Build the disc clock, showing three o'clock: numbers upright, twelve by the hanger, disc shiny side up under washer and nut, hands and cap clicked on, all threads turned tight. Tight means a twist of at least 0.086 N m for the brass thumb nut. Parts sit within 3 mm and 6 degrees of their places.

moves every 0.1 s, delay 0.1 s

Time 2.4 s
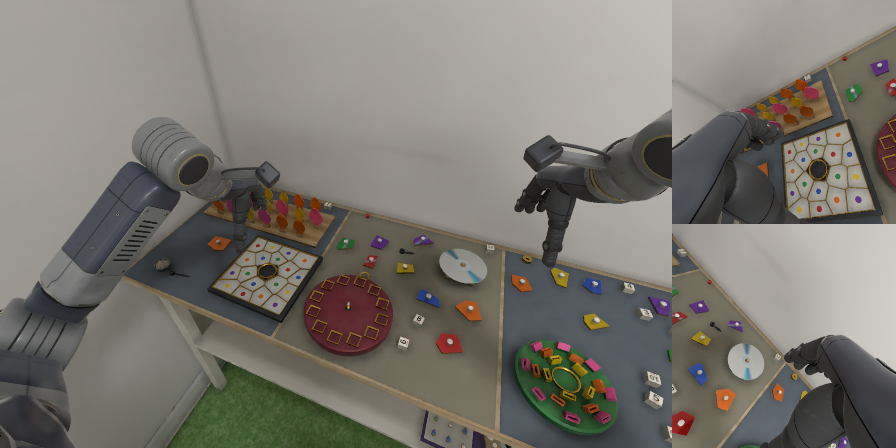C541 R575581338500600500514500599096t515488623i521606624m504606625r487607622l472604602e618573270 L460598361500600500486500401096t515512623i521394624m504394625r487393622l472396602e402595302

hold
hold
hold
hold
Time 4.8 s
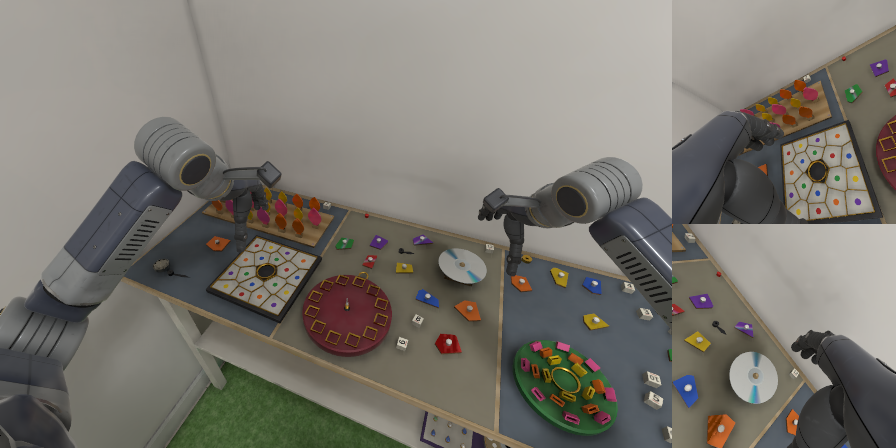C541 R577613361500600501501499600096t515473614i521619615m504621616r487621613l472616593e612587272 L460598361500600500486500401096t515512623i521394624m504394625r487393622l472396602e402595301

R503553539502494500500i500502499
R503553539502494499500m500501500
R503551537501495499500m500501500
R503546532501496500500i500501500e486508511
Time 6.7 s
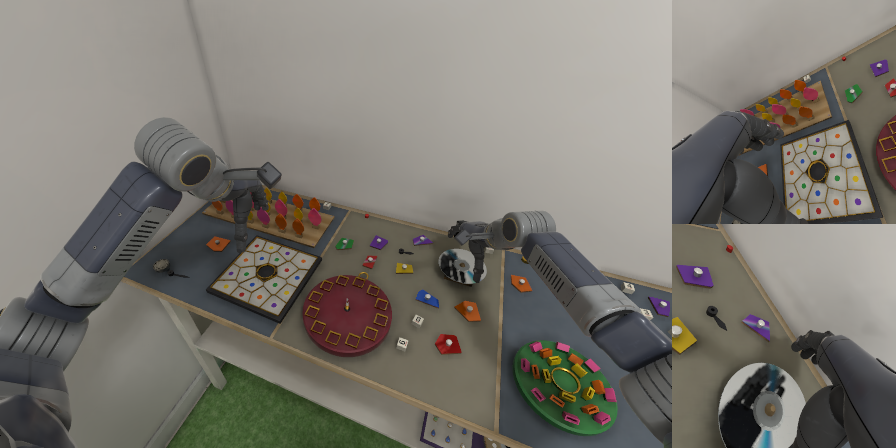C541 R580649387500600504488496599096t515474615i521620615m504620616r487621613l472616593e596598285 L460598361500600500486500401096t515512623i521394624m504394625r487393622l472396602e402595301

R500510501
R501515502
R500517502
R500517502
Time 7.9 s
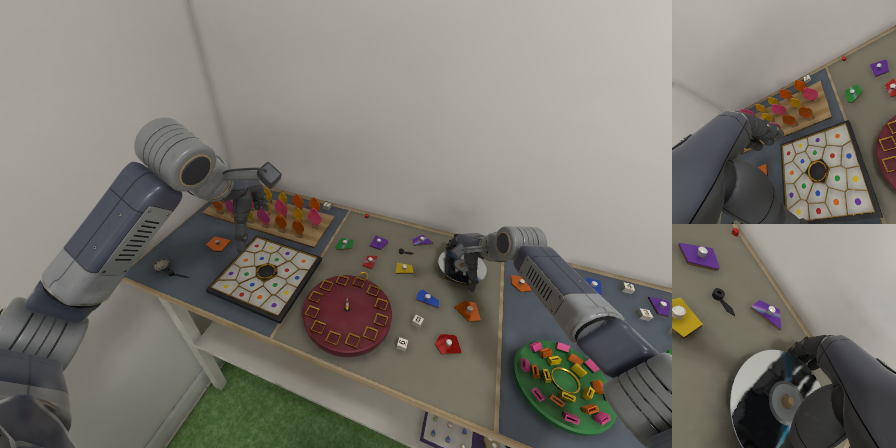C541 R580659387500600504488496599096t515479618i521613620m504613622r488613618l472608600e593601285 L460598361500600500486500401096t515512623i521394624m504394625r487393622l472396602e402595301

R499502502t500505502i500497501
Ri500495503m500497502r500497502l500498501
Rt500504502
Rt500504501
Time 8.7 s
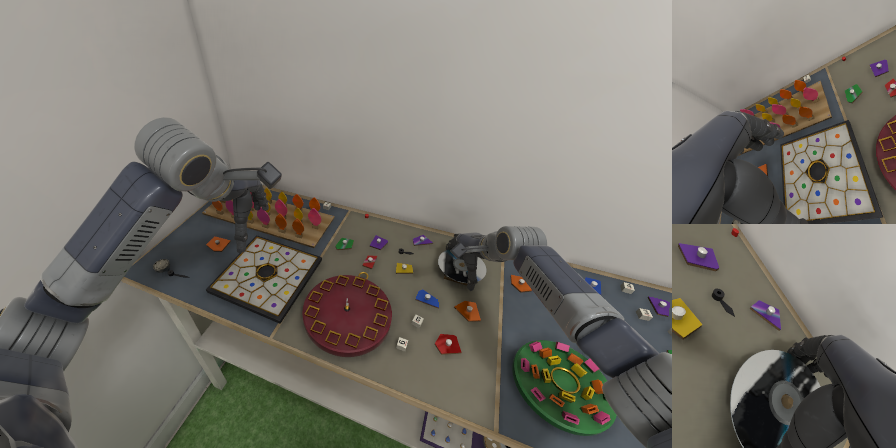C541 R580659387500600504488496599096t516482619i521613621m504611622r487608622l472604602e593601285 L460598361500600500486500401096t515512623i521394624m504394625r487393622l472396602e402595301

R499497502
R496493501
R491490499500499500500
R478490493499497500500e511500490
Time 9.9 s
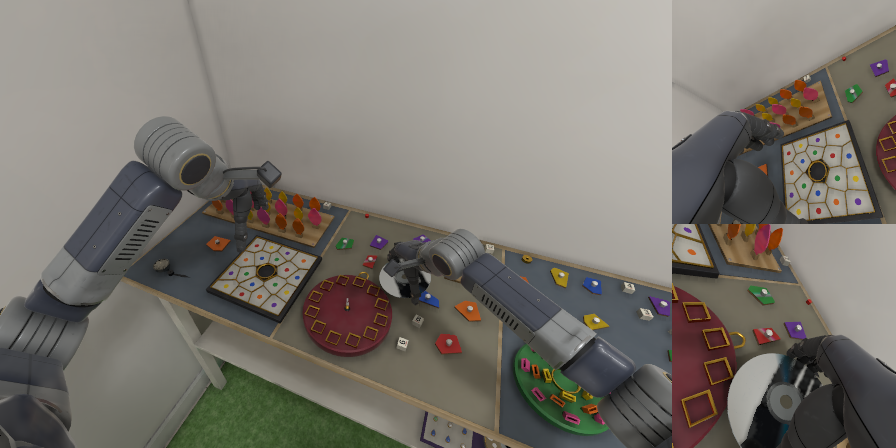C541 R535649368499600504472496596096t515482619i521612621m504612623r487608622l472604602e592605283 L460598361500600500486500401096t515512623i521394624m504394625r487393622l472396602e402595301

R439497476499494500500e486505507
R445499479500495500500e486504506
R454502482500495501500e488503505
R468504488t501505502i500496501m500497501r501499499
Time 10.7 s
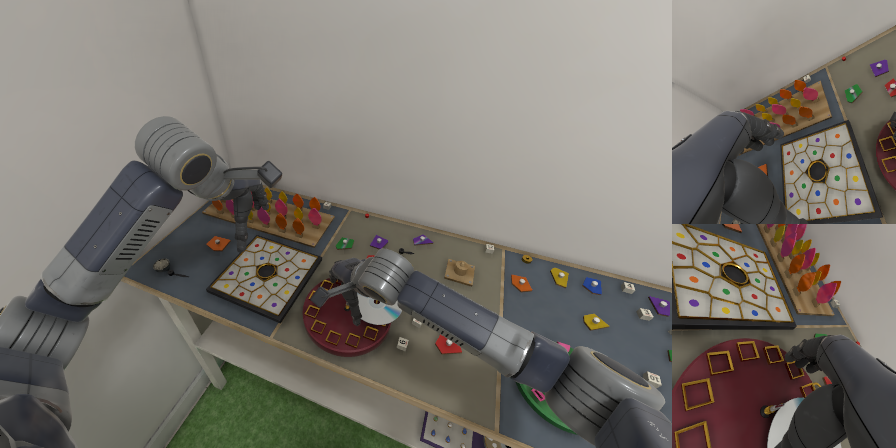C541 R504648355499600503462497593096t515486621i521607623m504609624r487609620l472607600e580607290 L460598361500600500486500401096t515512623i521394624m504394625r487393622l472396602e402595301

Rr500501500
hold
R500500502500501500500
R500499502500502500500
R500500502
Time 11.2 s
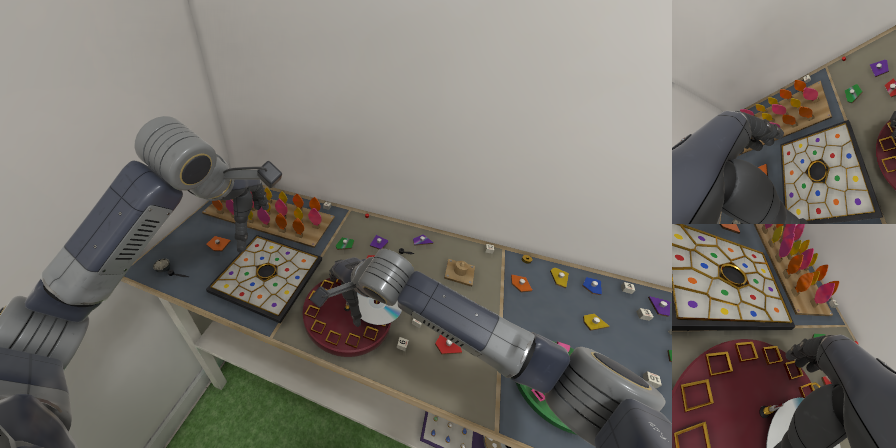C541 R504648355499600504463496593096t515485621i521609622m504610624r487611620l471607600e580607289 L460598361500600500486500401096t515512623i521394624m504394625r487393622l472396602e402595301

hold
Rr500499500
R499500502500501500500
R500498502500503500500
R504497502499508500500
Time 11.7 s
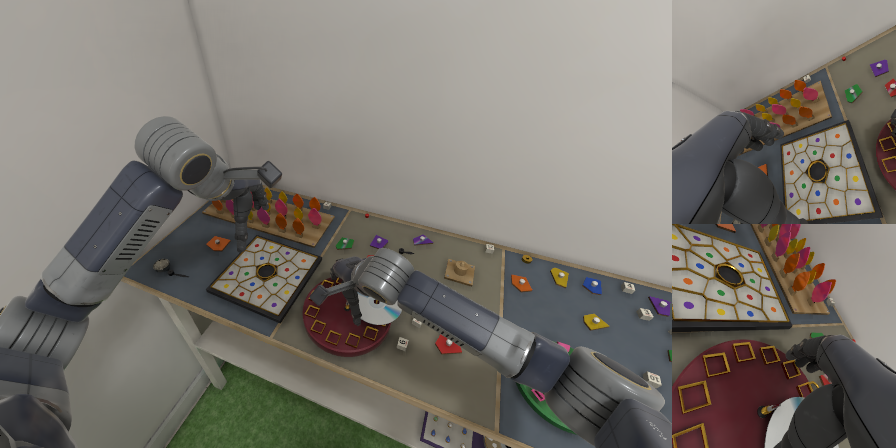C541 R505647355499600504465496594096t515485621i521609622m504610624r487610620l471607600e580607290 L460598361500600500486500401096t515512623i521394624m504394625r487393622l472396602e402595301

R509497504499516500500t500499500i500501500r500501499l500501500
R513499506498525499500t500493496i500509494m500509494r500509494l500508494
R518502507497532499500t500489494i500510493m500511493r500511493l500509492e493502501
R521504507497537500500t503491494l501506495e492502502
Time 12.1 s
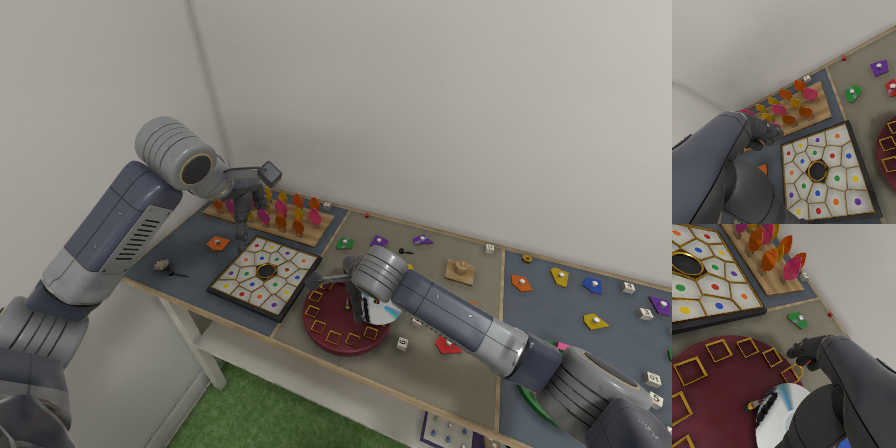C541 R510645356500600502494498600096t515481620i521613620m504614621r487614617l471612597e577608290 L460598361500600500486500401096t515512623i521394624m504394625r487393622l472396602e402595301

R523505508498539500500t500495496l500504496e489502503
R520507507498535500500e489502503
R516508506498529500500e492501502
R512508505499521500500
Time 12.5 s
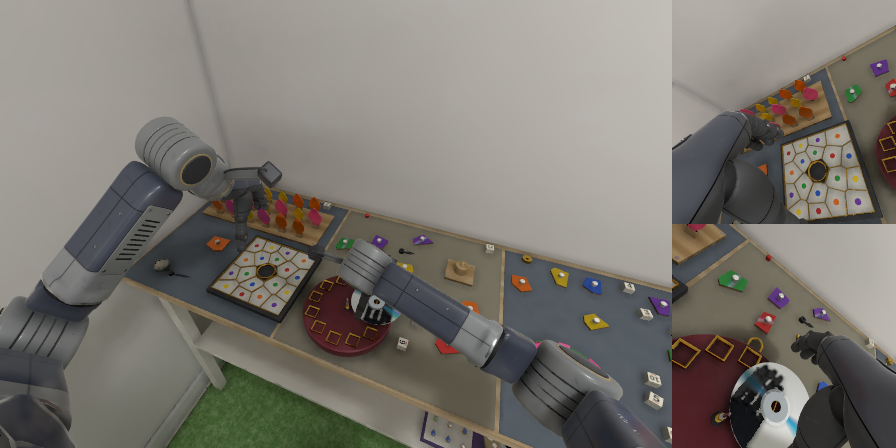C541 R519647359499600499546502589096t515474615i521619615m504621617r487621613l472615594e570608293 L460598361500600500486500401096t515512623i521394624m504394625r487393622l472396602e402595301

R507507504499512500500
R502505502499505500500
hold
R499502502
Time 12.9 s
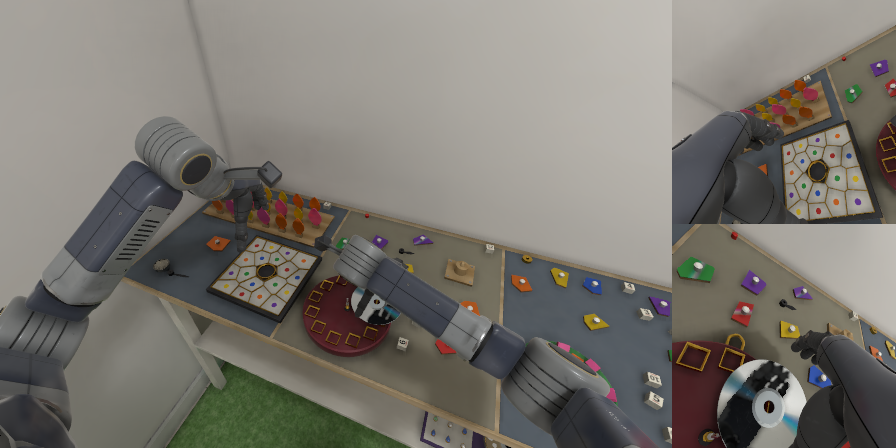C541 R522649359498600498560503580096t515474614i521620615m504621617r487621613l472614595e567609293 L460598361500600500486500401096t515512623i521394624m504394625r487393622l472396602e402595301

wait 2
R499504502
R499507502
R499512501
R498517501
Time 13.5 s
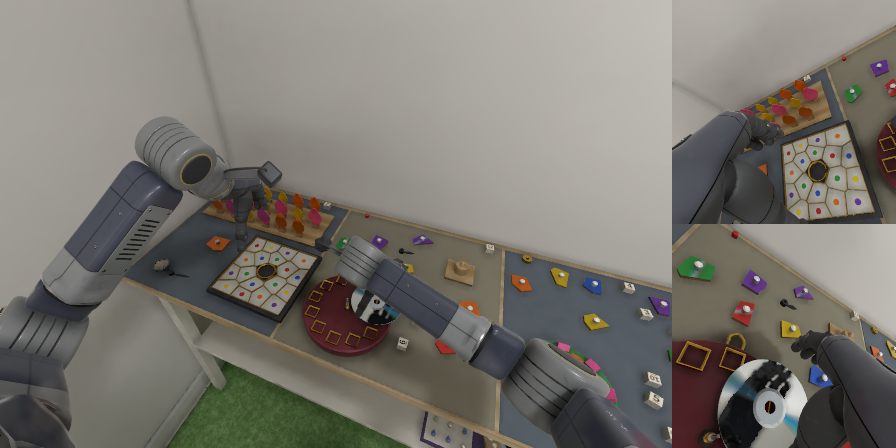C541 R522650359498600498560503580096t515474614i521620615m504621617r487621613l472614595e567609293 L460598361500600500486500401096t515512623i521394624m504394625r487393622l472396602e402595301

R498518502
R499515502t500500501m500498501l499500500
R499512502t500504503i500496503m500494504r500496503l499495504
R499508502t500505503
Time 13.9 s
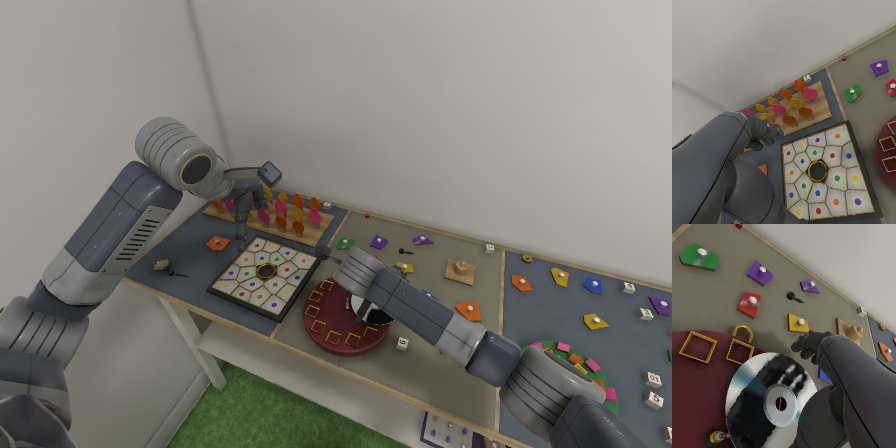C541 R522656359498600498560503580096t515474615i521620615m504620617r487621613l472614595e566611292 L460598361500600500486500401096t515512623i521394624m504394625r487393622l472396602e402595301

R499505502i500495503m500495503r500495503l500498502
Rt500503501i500495503m500496502r500495503
Rt500502502i500496503r500496503
Rt500503502i500497503r500497502l500499500
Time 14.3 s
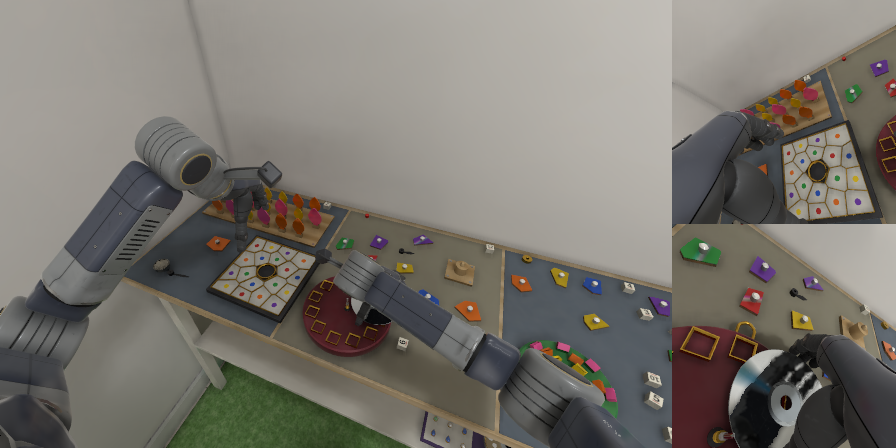C541 R522658359498600498560503580096t515478617i521614619m504614621r487615616l472609599e566612291 L460598361500600500486500401096t515512623i521394624m504394625r487393622l472396602e402595301

Rt500504502i500496502m500497502r500497502l500498501
Rt500505502i500497501
Rt500507503i500495502m500499500r500494503l500496503
Rt500510503i500494502
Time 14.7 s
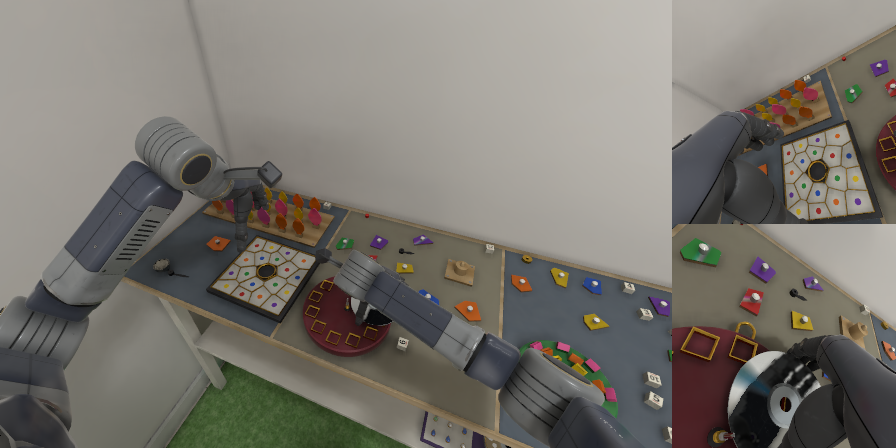C541 R522658360498600498560503580096t515479619i521611621m504610623r487611619l472608600e566612291 L460598361500600500486500401096t515512623i521394624m504394625r487393622l472396602e402595301

hold
Rt500510503m500499500r500497500l500498501
R499503502500501499500t500508503i500493503r500499500
Rt499507502
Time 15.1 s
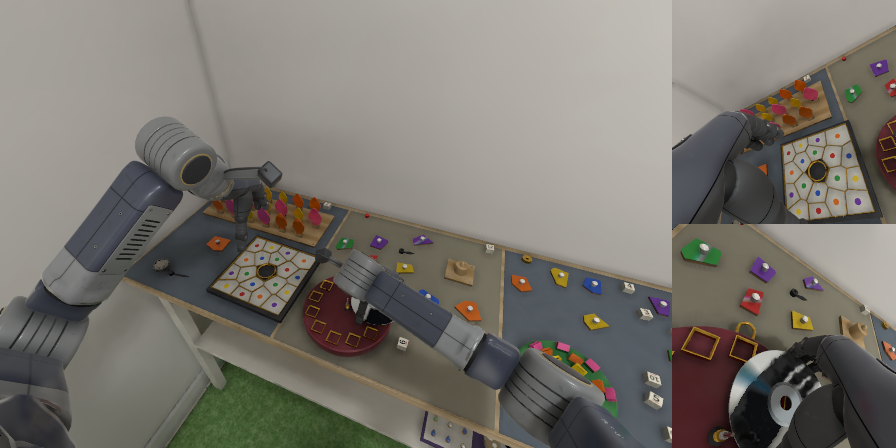C541 R522658360498600498560503580096t515482620i521612621m504611622r487607621l472604602e566612292 L460598361500600500486500401096t515512623i521394624m504394625r487393622l472396602e402595302

Rr500496501
R500503502t500507502i499492503r501499500
R500501502
R499498502t500506502r501496501
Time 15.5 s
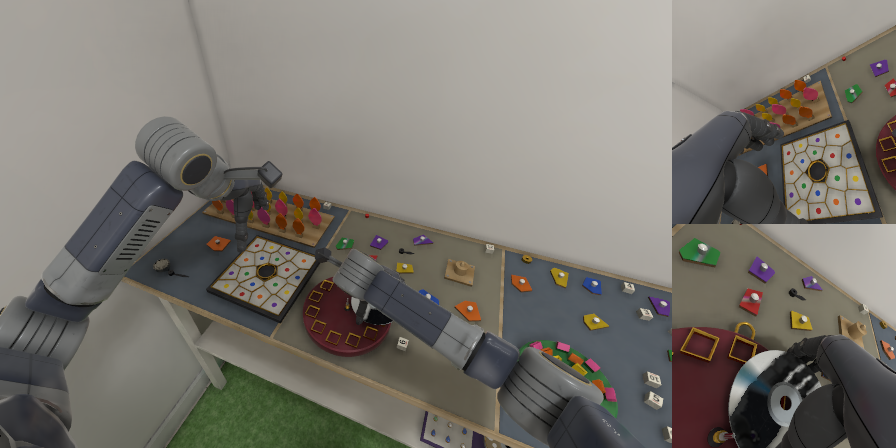C541 R522657360498600498560503580096t515482620i521613621m504610622r487608621l472603603e566611292 L460598362500600500486500401096t515512623i521394624m504394625r487393622l472396602e402595302

R499494502r500499500
R499493501
R499496501t500506502i500497501m500499501r500503499l500502499
R499499501t500497500i500504499m500500501r500504499l500504497
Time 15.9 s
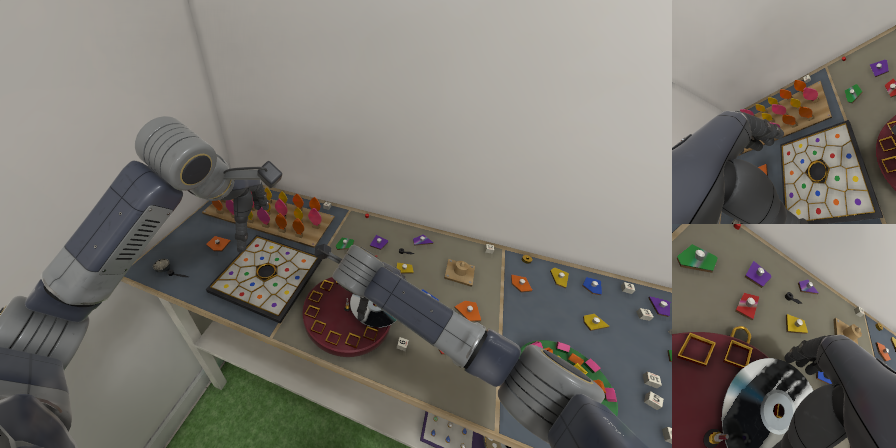C541 R522654359499600498561502580096t515487622i521605624m504609623r488607621l472603603e566611292 L460598361500600500486500401096t515512623i521394624m504394625r487393622l472396602e402595301

Rt500496499
R499501502
Ri500502499
Rt500501500i500499500
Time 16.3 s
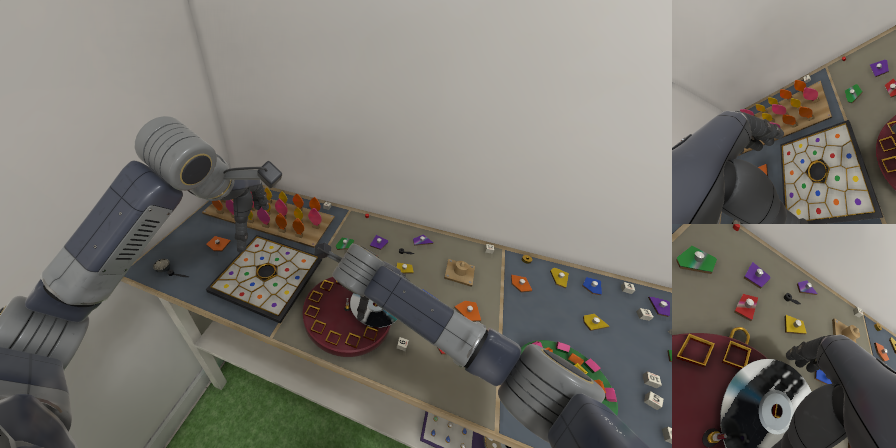C541 R522654359499600498561502580096t515484621i521610623m504610624r488610620l472607600e566611292 L460598361500600500486500401096t515512623i521394624m504394625r487393622l472396602e402595301

Rt500493496i500510494m500508495r500508495l500508495
R498502501t502489493i500508494m500510493l500509493
R498502500t502490494r500508494
R498502499500499500500t499495496i500505495r500504497
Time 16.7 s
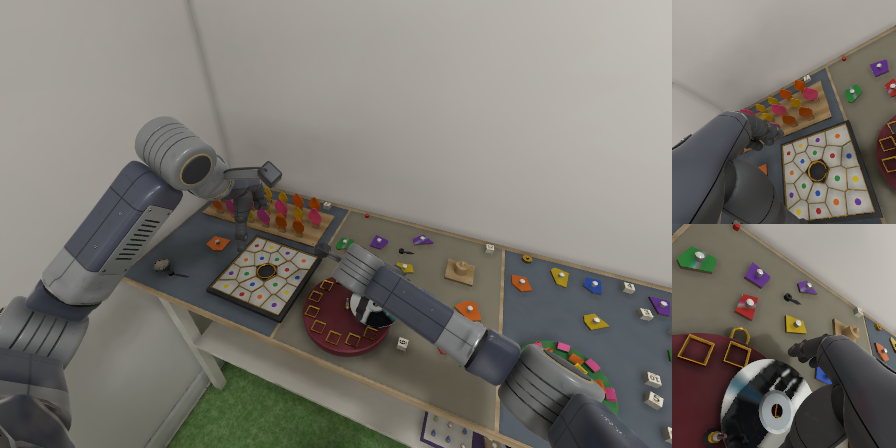C541 R522654359499600498561502580096t516477617i521615620m504617618r488617615l472614595e566611292 L460598361500600500486500401096t515512623i521394624m504394625r487393622l472396602e402595301

R498503499t498499499
R498505499l499503497
R498507499
R498509500l499500500e508502496
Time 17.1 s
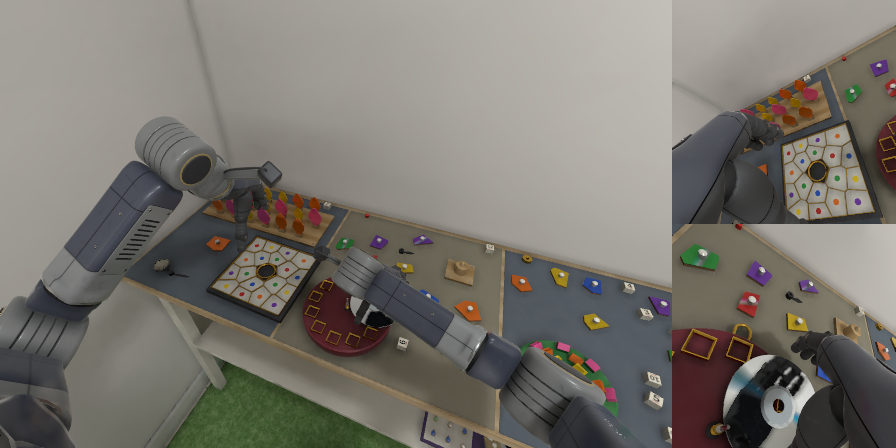C541 R522655358499600498560502580096t515474615i521619616m504619617r488620613l473614595e566611292 L460598361500600500486500401096t515512623i521394624m504394625r487393622l472396602e402595301

R499509501t500504503i500496503m500496503r500496503l499496503
R500507502t500505503
R499505502i500495503m500496503r500496503
Rt500503501i500495503m500496503r500496503
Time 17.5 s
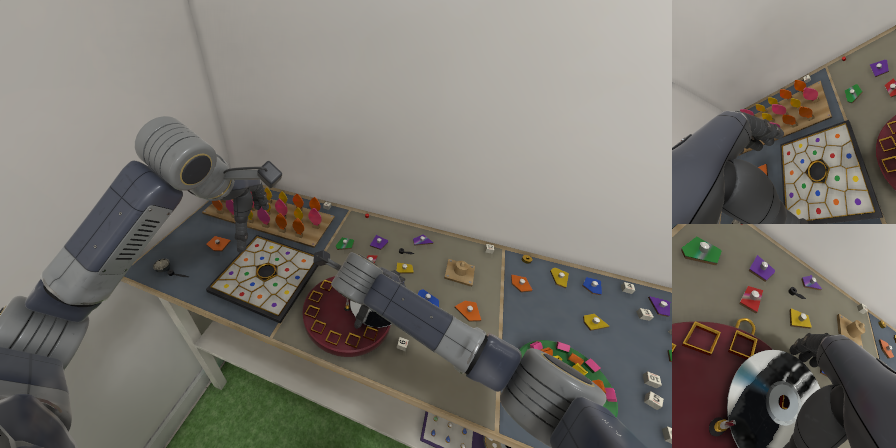C541 R522657358499600498560502580096t515478618i521616618m504616619r488616616l472607600e567612291 L460598361500600500486500401096t515512623i521394624m504394625r487393622l472396602e402595301

Rt500502501
Rt500502501i500497502m500497502r500497502l499502498
Rt500499500i501500500m501500500r500495502l499500500
Rt500503501i500498501m500499500r500495503l500499501
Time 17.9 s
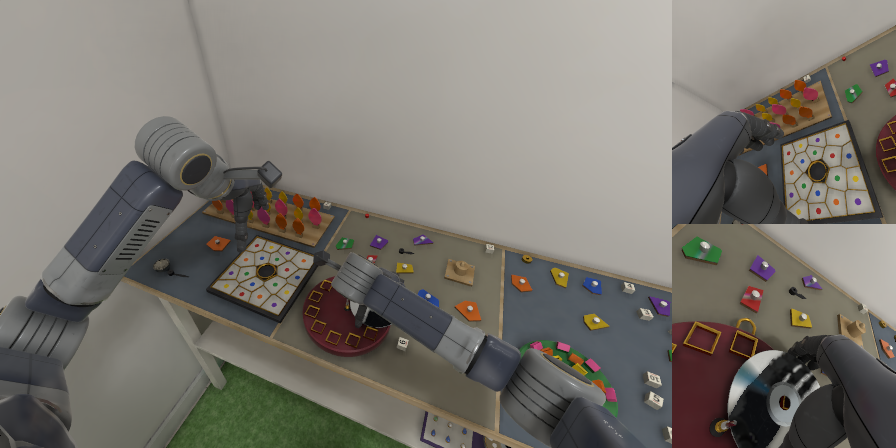C541 R521657358499600498560502580096t515480619i521613620m504612622r488613619l472606601e567612291 L460598361500600500486500401096t515512623i521394624m504394625r487393622l472396602e402595301

hold
Rt501505502i500496502m500497501r500497502l500499500
hold
Rt500504501i500495502r500497501
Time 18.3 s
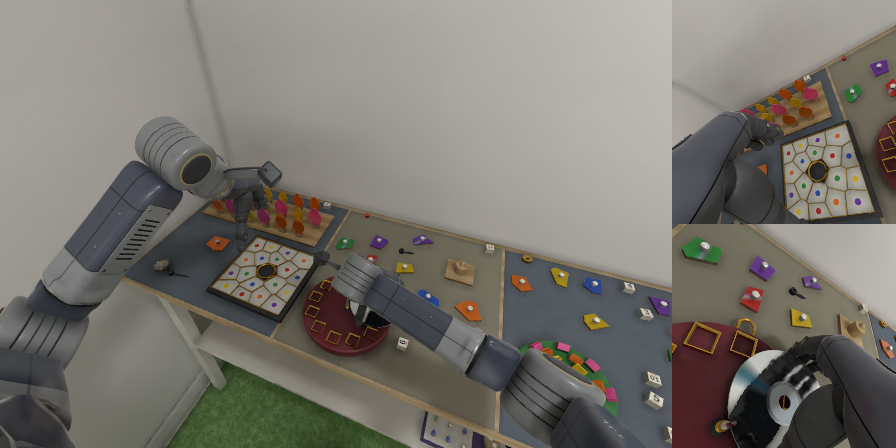C541 R521657358499600498560502580096t515482619i521613621m504612622r488608621l472604602e567612291 L460598361500600500486500401096t515512623i521394624m504394625r487393622l472396602e402595301

hold
hold
Rt498503501
hold
hold
R499503501
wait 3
R500503502
R501503503
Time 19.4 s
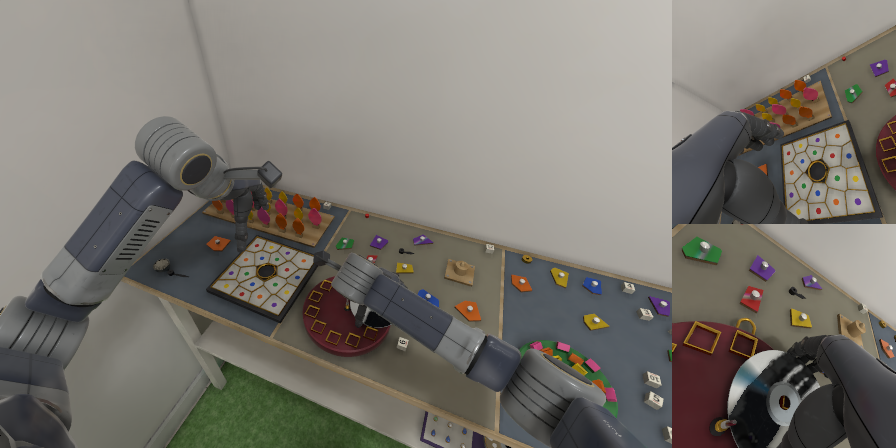C541 R522657358499600498560502580096t515481619i521612621m504611622r488608622l472604602e567612291 L460598361500600500486500401096t515512623i521394624m504394625r487393622l472396602e402595301

R504503503
R506503504
R507503505
R508503505
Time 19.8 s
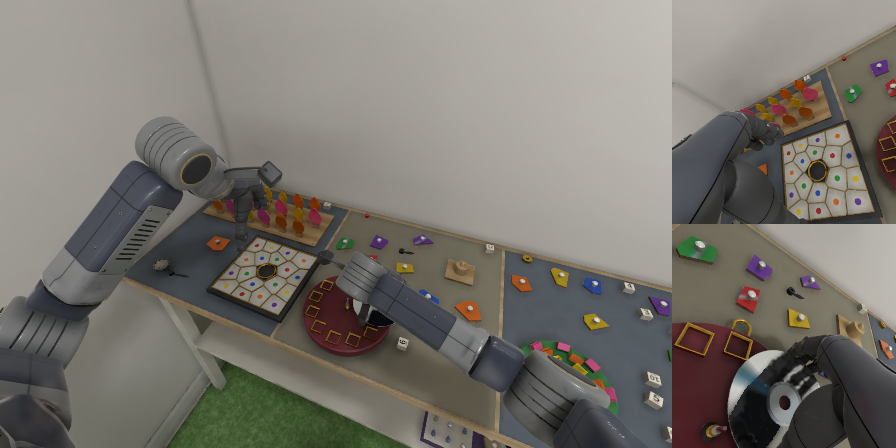C541 R524657359499600498560502580096t515481619i521612621m504611622r488608622l472604602e568612291 L460598361500600500486500401096t515512623i521394624m504394625r487393622l472396602e402595302

R508503505
R507503504500500500500
R505503504
R503503503
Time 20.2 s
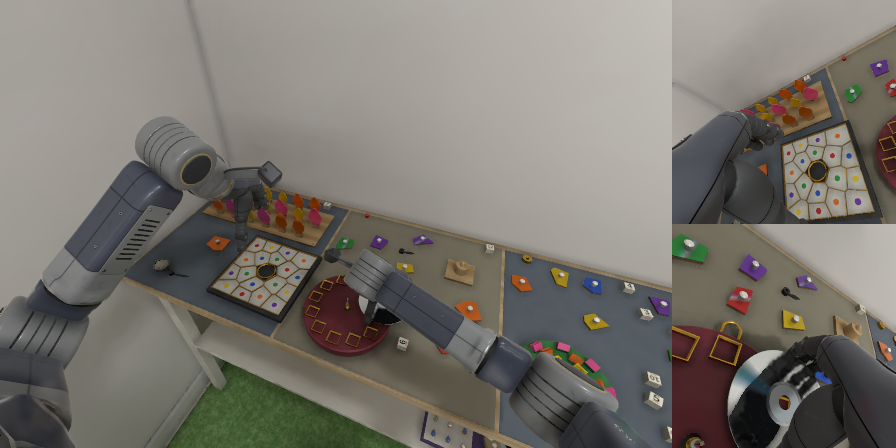C541 R527657360498600498560503580096t515481619i521612621m504611622r488608622l472604602e570612290 L460598361500600500486500401096t515512623i521394624m504394625r487393622l472396602e402595301

hold
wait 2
Rt500502500i499498500m500499500r501499500
Rt501500500i500500501m500500501r500500501
Rt500498499i500502499m500502499r500502499l500502499
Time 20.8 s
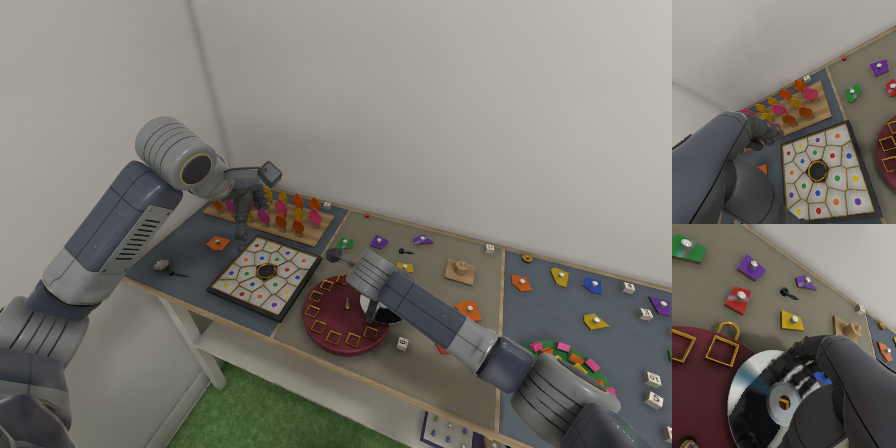C541 R527657360498600498560503580096t515481619i521612620m504611622r488608621l472604602e570612290 L460598361500600500486500401096t515512623i521394624m504394625r487393622l472396602e402595301

Rt500497498i500502498m500503498r500503498l500503498
Rt501496498i500505496m500504496r500504497l500505497
Rt504493496i500507494m500507495r500508495l500509493
Rt499495497i500506496m500506496r500508495l500509493
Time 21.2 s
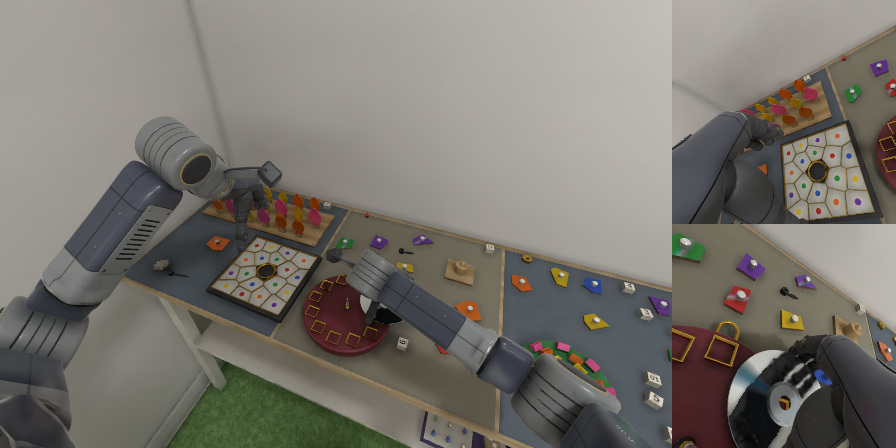C541 R528658360498600498560503580096t516477617i521617618m504614620r488612619l472608599e570612290 L460598361500600500486500401096t515512623i521394624m504394625r487393622l472396602e402595301

Rt498498498i500502498m500505498r500508494l500507494
Rm500502499
hold
hold
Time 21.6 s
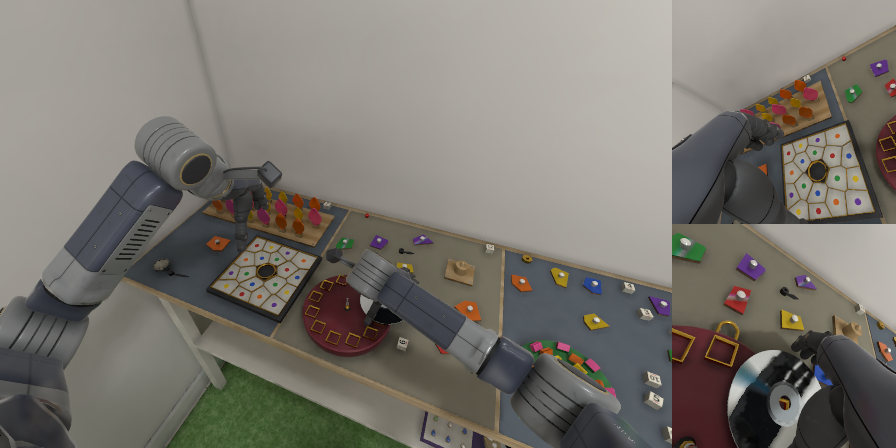C541 R528658360498600498560502580096t515474615i521620615m504620617r488621613l472616592e570612290 L460598361500600500486500401096t515512623i521394624m504394625r487393622l472396602e402595301

hold
R499500502
R499498502
R499495502500499500500
R499492501500496500500
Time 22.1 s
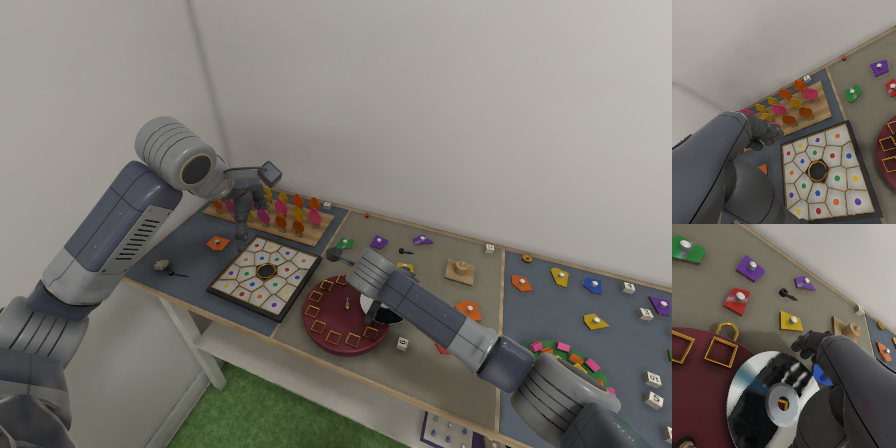C541 R528657360499600498560502580096t515474615i521620615m504620616r488621613l472617592e570612290 L460598361500600500486500401096t515512623i521394624m504394625r487393622l472396602e402595301

R499491501500490500500
R499493501501482499500e523500490
R499495501502475499500e529500486
R499496500502471499500e532501482
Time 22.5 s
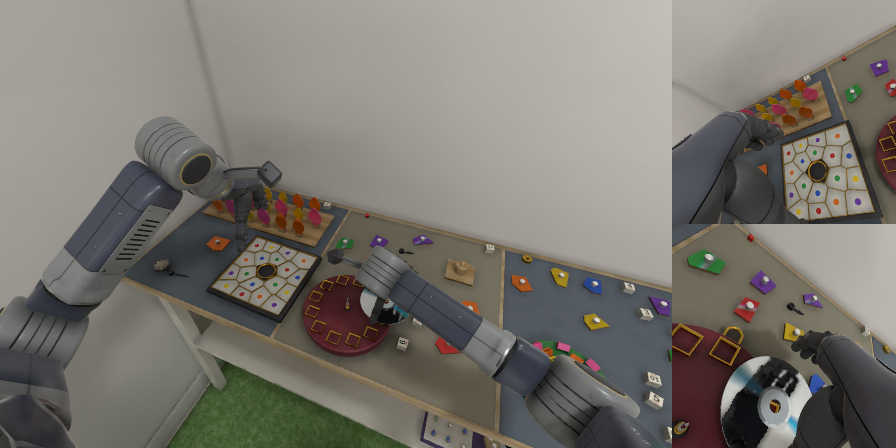C541 R528652360500600499542501591096t515474615i521620615m504620616r488621613l472617592e574611289 L460598361500600500486500401096t515512623i521394624m504394625r487393622l472396602e402595301

R499498499502469500500e531501481
R499498500502470500500
R499498501502475500500
R499499501501482500500
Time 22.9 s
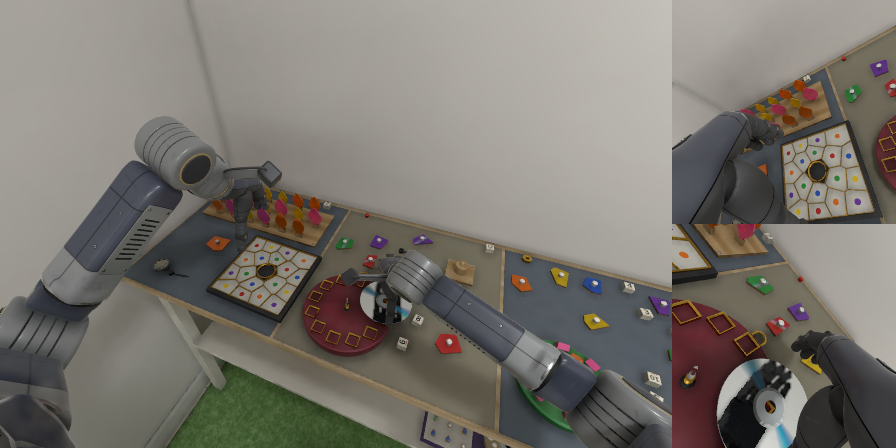C541 R528650359500600502499498600096t515474615i521620615m504620616r488621613l472617592e585611283 L460598361500600500486500401096t515512623i521394624m504394625r487393622l472396602e402595301

R499500501501490500500
R499501501500496500500
hold
hold
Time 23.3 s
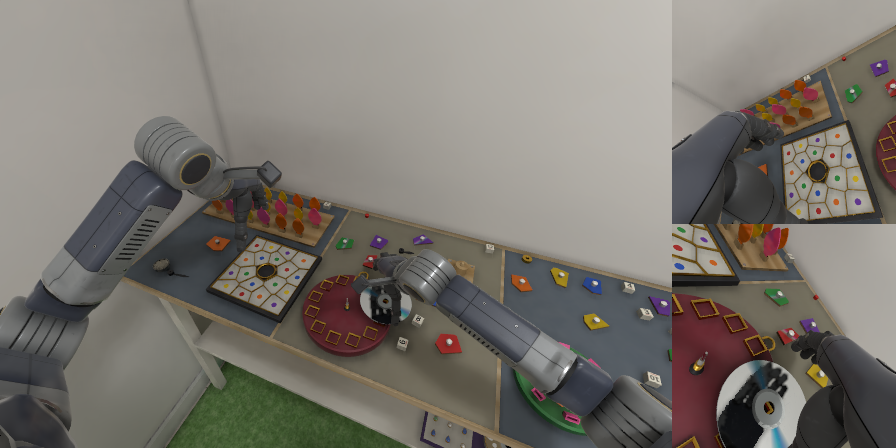C541 R527650359500600503485496599096t515474615i521620615m504620616r488621613l472617592e589610281 L460598361500600500486500401096t515512623i521394624m504394625r487393622l472396602e402595301

R500506502
R500509502499501500500
R500513501499502500500
R500516502499502500500
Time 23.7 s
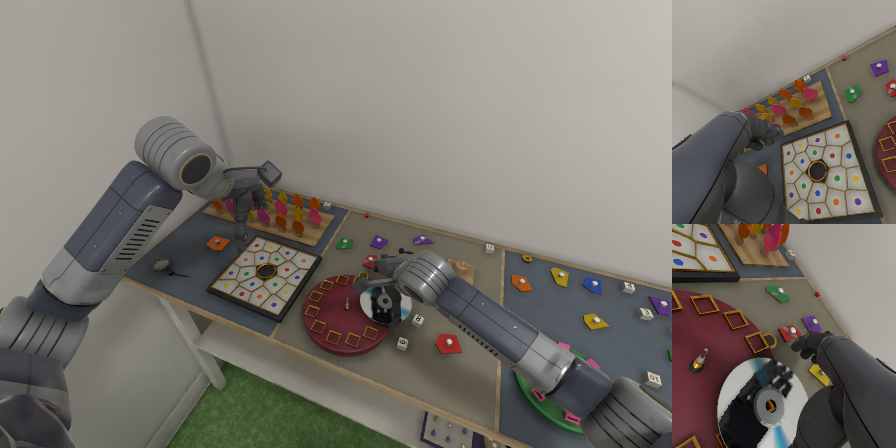C541 R528652359500600503486497599096t515474615i521620615m504620616r488621613l472617592e588610281 L460598361500600500486500401096t515512623i521394624m504394625r487393622l472396602e402595301

R500516502e505503493
R499514502t500503502i500496503m500496503r500497503l500498502
R499510501t500505503i500495503r500496503
R499507501i500495504m500495504r500495503l500497503
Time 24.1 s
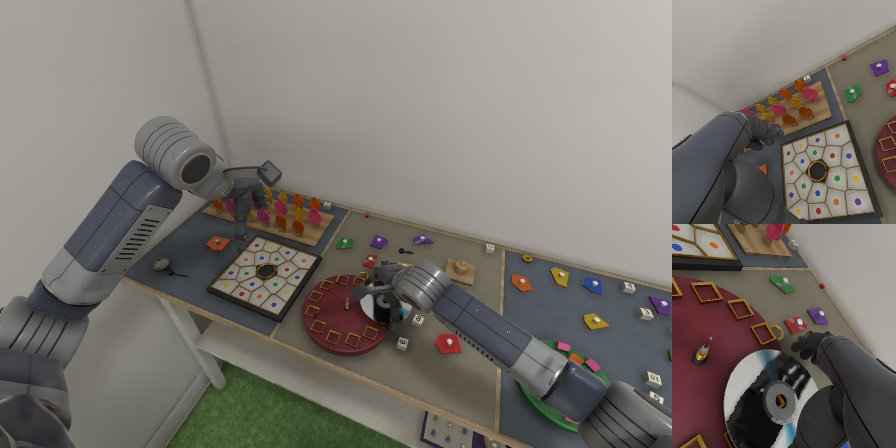C541 R528657359500600502488498599096t515475616i521618617m504618618r488620614l472616593e588612280 L460598361500600500486500401096t515512623i521394624m504394625r487393622l472396602e402595301

Ri500495503m500495503r500494504l500497503
Ri500496503m500496503l500496504
Rt500501501i500498501l500496503
R499502502499500500500t500501500i500498501m500500499r500495503l500494505
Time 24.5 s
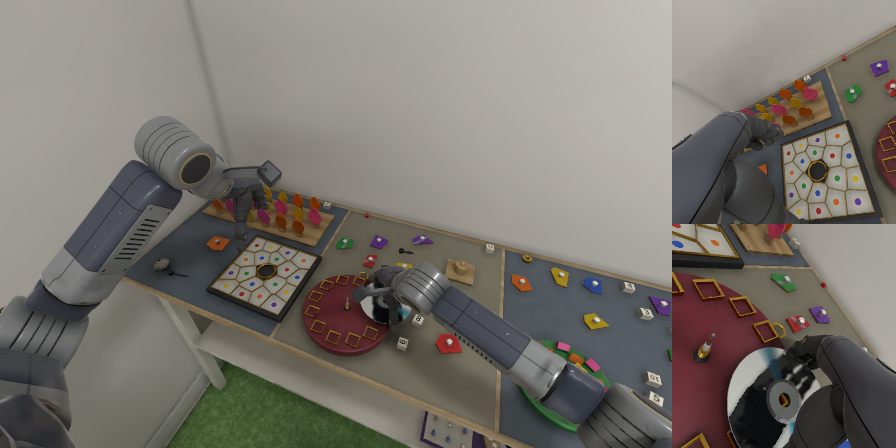C541 R528658359499600502488498599096t515478618i521614620m504613622r488613618l472612597e587612280 L460598361500600500486500401096t515512623i521394624m504394625r487393622l472396602e402595301

Rt500504501i500496501m500499499
hold
Rt500505502i500495502m500498501r500497501l500497502
hold
hold
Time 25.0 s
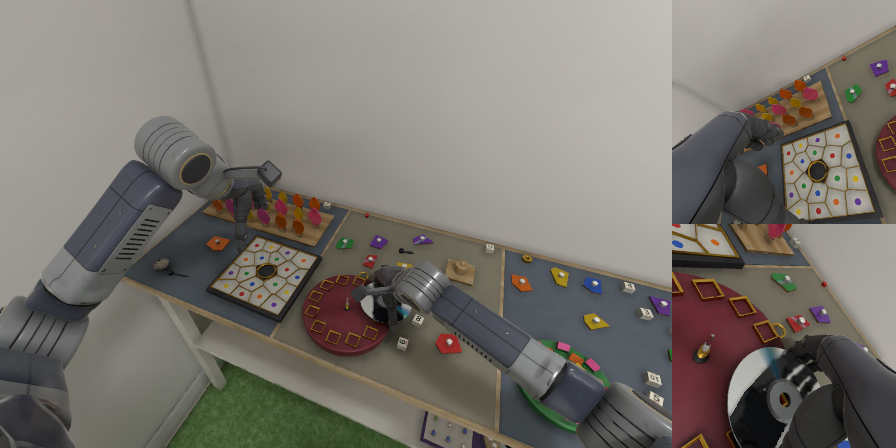C541 R528658359499600502488498599096t515481619i521613620m504611622r488608621l472605602e587612280 L460598361500600500486500401096t515512623i521394624m504394625r487393622l472396602e402595301

R499502501t500502501i499494503
hold
R499501501
R499500501
R499498502
R499497502
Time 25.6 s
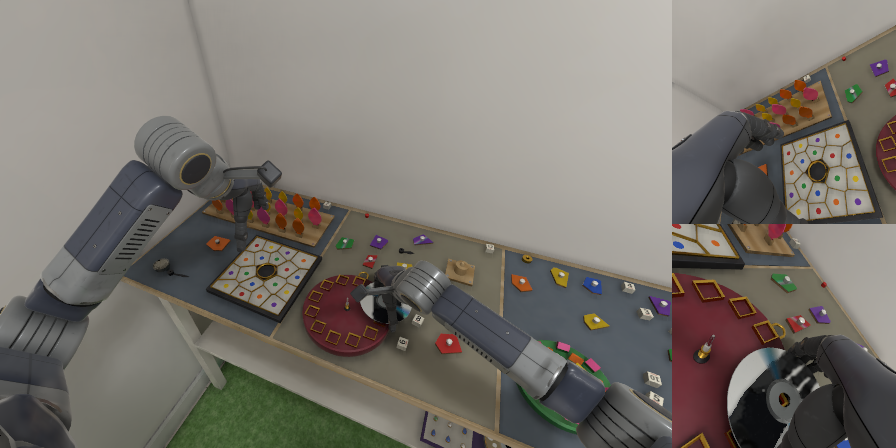C541 R528658359499600502488498599096t515481619i521613621m504611622r488607621l472604602e587612280 L460598361500600500486500401096t515512623i521394624m504394625r487393622l472396602e402595301

R499497502
hold
R499500502
hold
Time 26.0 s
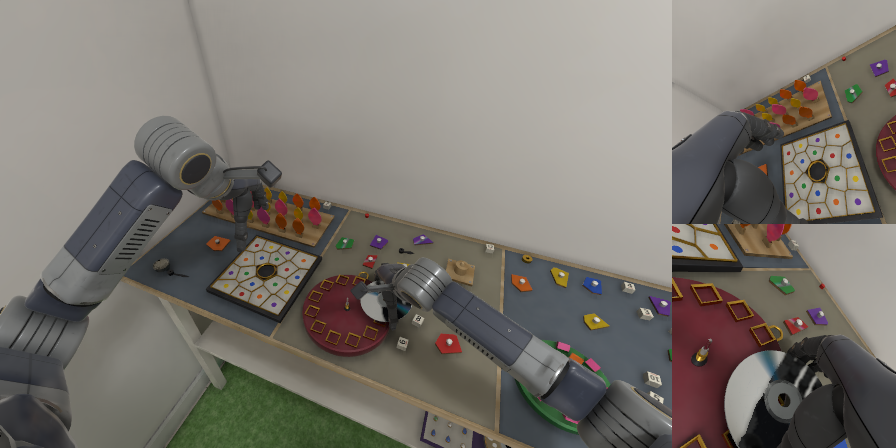C541 R528656359499600501488499599096t515481619i521613621m504611622r488607621l472604602e588612280 L460598361500600500486500401096t515512623i521394624m504394625r487393622l472396602e402595301

hold
hold
R500502501500500501500t499502501i500495502m500498501
R500502501500500502500
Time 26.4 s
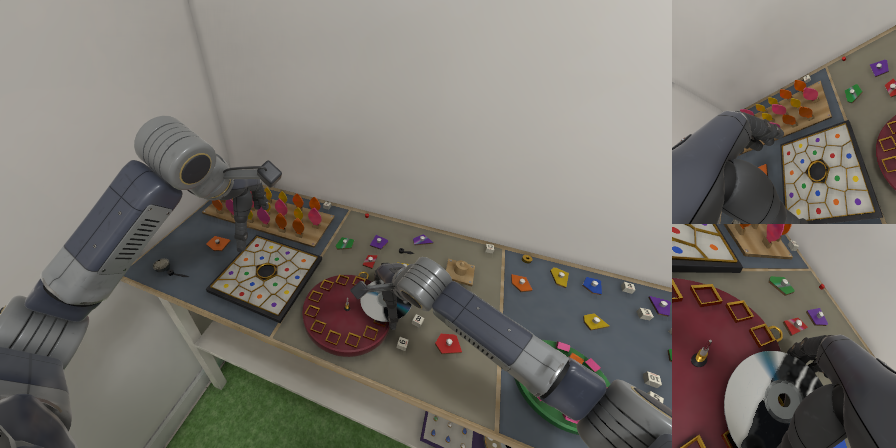C541 R528656359499600501488498599096t515481619i521613621m504611622r488607621l472604602e588611281 L460598361500600500486500401096t515512623i521394624m504394625r487393622l472396602e402595301

R499501502499500504500
R499501502499500505500
R500502502499500505500
hold
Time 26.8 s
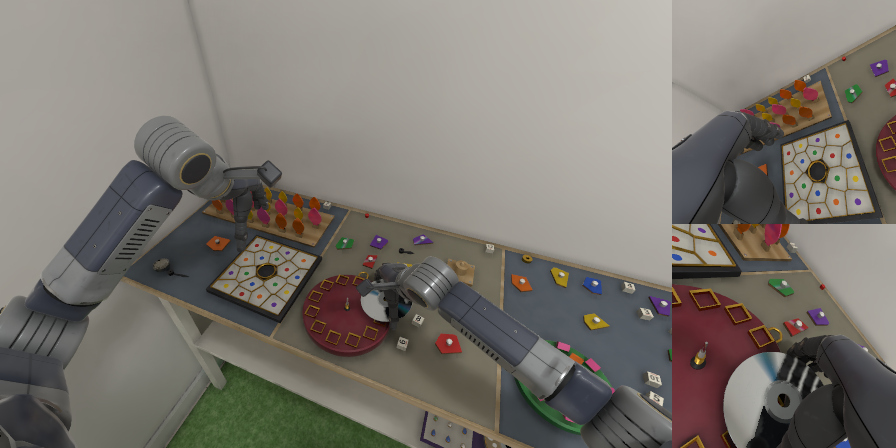C541 R528656359493600501488498599096t515481619i521612621m504611623r488607621l472604602e588612279 L460598361500600500486500401096t515512623i521394624m504394625r487393622l472396602e402595301

R499502501500500502500
R499502501
R499502501500500500500
hold
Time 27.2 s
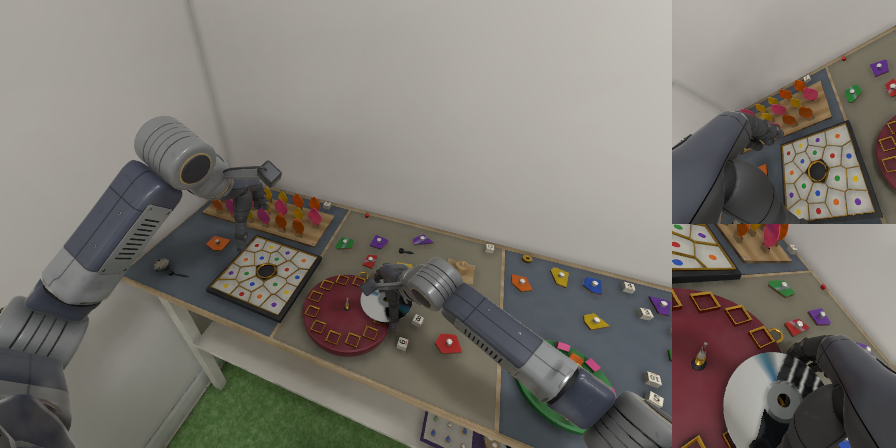C541 R528656359490600501488498599096t515481619i521612621m504611623r488607621l472604602e589613278 L460598361500600500486500401096t515512623i521394624m504394625r487393622l472396602e402595301

Ri499496501m501499500
R499501502
hold
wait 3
R500502501500500501500
